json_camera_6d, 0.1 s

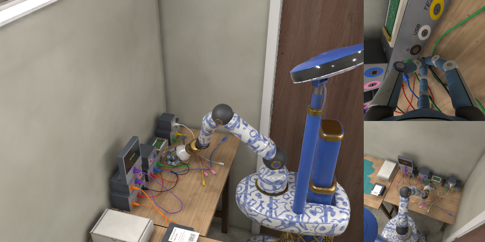R -70 215 2113, -71 41 57, 62 75 23, 2, tips 0 -5 144, 11 3 146, -10 3 146. Base. Camera 2189, -4 -84 -54
{"arm": {"position": [-0.070, 0.215, 2.113], "rotation": [0.337, -0.513, 0.789, 0.616, 0.754, 0.227], "gripper": 0.002, "thumb": [0.000, -0.005, 0.144], "index": [0.011, 0.003, 0.146], "middle": [-0.010, 0.003, 0.146]}, "base": [0.000, 0.000, 0.000]}

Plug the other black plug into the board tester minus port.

{"arm": {"position": [-0.075, 0.215, 2.116], "rotation": [0.328, -0.521, 0.788, 0.588, 0.765, 0.261], "gripper": 0.006, "thumb": [0.000, -0.003, 0.143], "index": [-0.015, -0.002, 0.129], "middle": [0.015, -0.002, 0.130]}, "base": [0.000, 0.000, 0.000]}
